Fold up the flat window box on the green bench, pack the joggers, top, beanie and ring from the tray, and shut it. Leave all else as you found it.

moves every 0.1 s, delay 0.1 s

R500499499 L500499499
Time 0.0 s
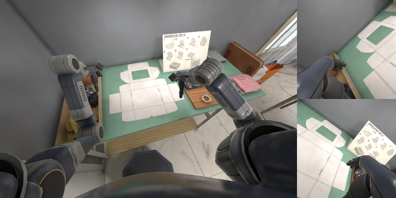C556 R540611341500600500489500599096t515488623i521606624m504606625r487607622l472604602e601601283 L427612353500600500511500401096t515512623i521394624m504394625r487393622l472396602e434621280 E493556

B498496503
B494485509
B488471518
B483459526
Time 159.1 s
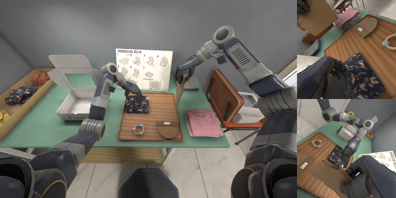C549 R545587357498600500401498510008t515532624i520556625m504554625r488553621l472553610e606563292 L476631361492600500400492503040t515481624i521426626m504426625r487425622l473423609e438610300 E500549

R506494485500518500500 L527497499500500510500
R506497484499518500500e518498478 L526497499501500510500
R506497484500518500500e517496477 L525498498501500511500
R506497484500518500500e516495476 L525498498500500510500
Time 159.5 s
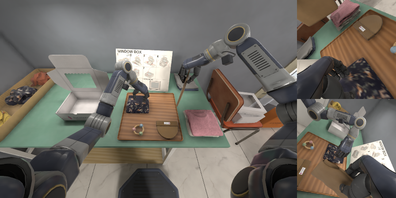C549 R547585351498600500407499536008t515532624i520556625m504554625r488553621l472553610e613562282 L487630361475597501403475502040t515481624i521426626m504426625r487425622l473423609e445605304 E500549

R506498483500518500500 L525498498500500510500
R506497484500518499500 L522498499501500509500
R505497484499518500500 L517498499501500507500
R505497484499519500500 L509499499
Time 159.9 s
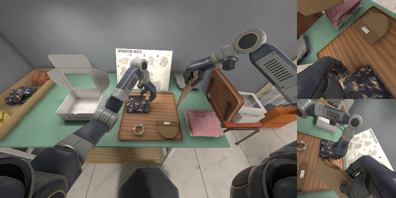C549 R550583344499600500420499560008t515532624i520556625m504554625r488553621l472553610e618559272 L497629361461592501408461503040t515481624i521426626m504426625r487425622l473423609e453599307 E500549

R505496484500519500500 L502499499500500501500
R505496484500518499500e508487478
R506497484500518499500e506485479
R506498484500518500500e504485480
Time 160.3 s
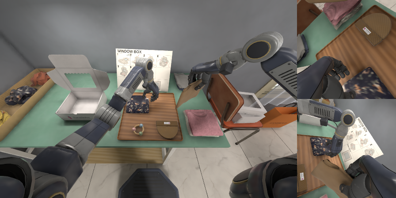C549 R553582338500600500440500580008t515532624i520556625m504554625r488553621l472553610e622554263 L499629361459591501409459503040t515481624i521426626m504426625r487425622l473423609e454599307 E500549

R506497484500518500500e503484480
R506497484499518500500e501485484
R505497485499518500500e501492489
R505497486500517499500e501499494
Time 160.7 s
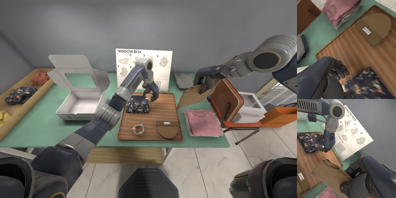C549 R556582331499600500464500593008t515532624i520556625m504554625r488553621l472553610e623548255 L498629361459591501409459503040t515481624i521426626m504426625r487425622l473423609e454599307 E500549

R505497486500516499500e501499495
R503498489500512500500e500497496
R502498492500509500500e500499499
R501499495e499501502
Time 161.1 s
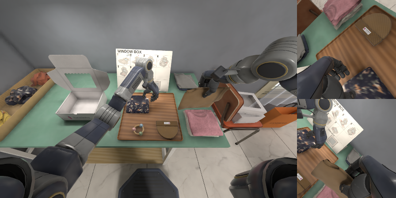C549 R558581326500600500484499599008t515532624i520556625m504554625r488553621l472553610e623548253 L498629361459591501409459503040t515481624i521426626m504426625r487425622l473423609e454599307 E500549

hold
hold
L499510499500500501500
L499520499500500502500
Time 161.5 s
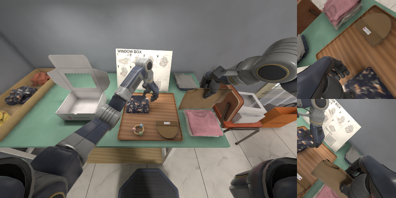C549 R559581326500600500487500599008t515532624i520556625m504554625r488553621l472553610e623548253 L498629361459591501409459502040t515481624i521426626m504426625r487425622l473423609e454599307 E500549

L498524498500500502500
L497523498
L495518499500500501500
L492512499
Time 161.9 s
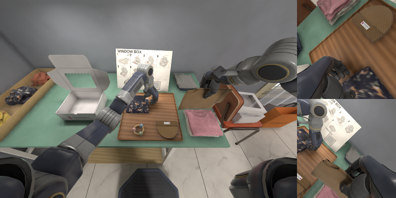C549 R559581326500600500487500599008t515532624i520556625m504554625r488553621l472553610e623548253 L498639361457590501410457503040t515481624i521426626m504426625r487425622l473423609e454603305 E500549

L489505499
L488501499
L492500499
Rt500518494 L496500499
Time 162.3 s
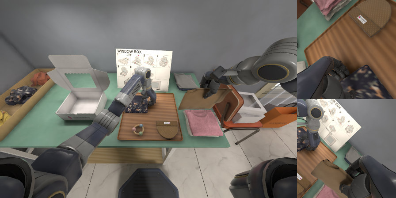C549 R559581326500600500487500599008t515532624i520556625m504554625r488553621l472553610e623548253 L494641361457590501410457503041t515481624i521425626m504425625r487425622l473423609e451605304 E500549

hold
hold
L497496499i500501499m501501500
L497492499m501501501
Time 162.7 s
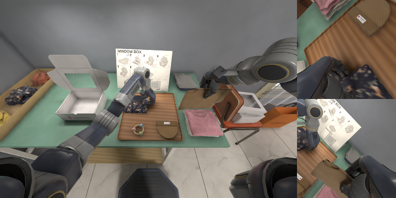C549 R559581326500600500487500599008t515532624i520556625m504554625r488553621l472553610e623548253 L493641361457590501410457503041t515481624i521424625m504425625r487425622l473423609e451604304 E500549

L497489500
L496488499i500502500
L494486499m500502500
L493485499i500503500
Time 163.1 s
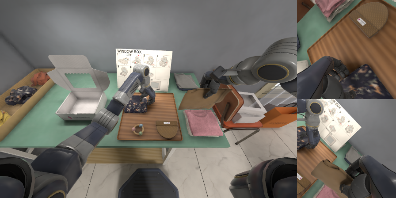C549 R559581326500600500487500599008t515532624i520556625m504554625r488553621l472553610e623548253 L492636361457590501410457503041t515481624i521425625m504424626r487425622l473423609e451603305 E500549

L491486500
L489487499
L487488499m500503499
L486490499i500499500
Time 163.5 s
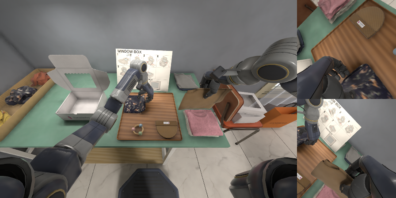C549 R559581326500600500487500599008t515532624i520556625m504554625r488553621l472553610e623548253 L489630361457590501410457503040t515481624i521427625m504425626r487425622l473423609e449602306 E500549

L485492499m499503499
L484493499
L484495500
L484496500m500499501
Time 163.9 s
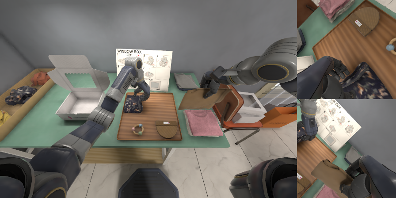C549 R559581326500600500487500599008t515532624i520556625m504554625r488553621l472553610e623548253 L483627361457590501410457503039t515481624i521426625m504429624r487425622l473423609e446601306 E500549

L483498499m500498501
L484499499m500498501
L484502499m500497501
L485504499
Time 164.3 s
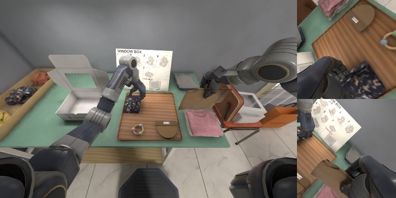C549 R559581326500600500487500599008t515532624i520556625m504554625r488553621l472553610e623548253 L476626362457590501410457503039t515481624i521426625m504427625r487425622l473423609e442602306 E500549

L487506499500500499500
L490507499500500497500m501497501
L496507499500500494500m501496501
L500505499500500491500m500499500
